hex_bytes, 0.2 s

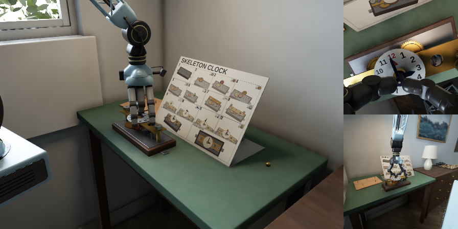R -118 385 916, 0 100 0, 24 0 -97, 6, tips 0 -17 159, 30 96 176, 0 12 160, -30 95 176. Base. Camera 494, 0 40 92, 100 0 0

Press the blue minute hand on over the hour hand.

8027F97E27F48057FDFFF800800800800800800800800800800800800800800800
